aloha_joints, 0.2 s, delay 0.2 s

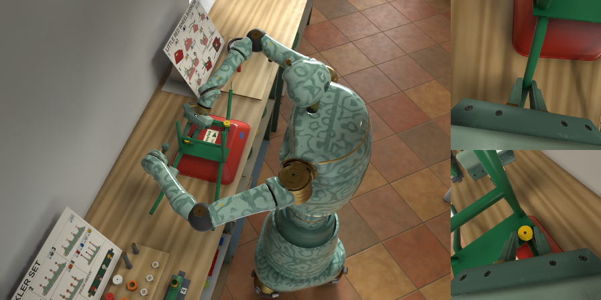R joints 108 27 -112 100 -98 36 -3, 538 13 956, 25 60 -76, 92 -39 -1, 33. L joints 86 38 -84 79 -109 91 -87, 562 178 897, -5 -34 -94, -99 14 0, 15. Torso joints 291. Base. Camera 68 1038 2391, 17 -57 -80, -96 -30 0
[1.507, 0.671, -1.458, 1.379, -1.900, 1.581, -1.524, 0.14, 1.892, 0.468, -1.955, 1.739, -1.704, 0.630, -0.056, 0.30, 0.291, 0.000, 0.000, 0.000]

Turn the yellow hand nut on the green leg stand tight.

[1.511, 0.673, -1.460, 1.382, -1.902, 1.585, -1.528, 0.00, 1.722, 0.410, -1.728, 1.392, -1.276, 1.080, -1.243, 0.30, 0.290, 0.000, 0.000, 0.000]
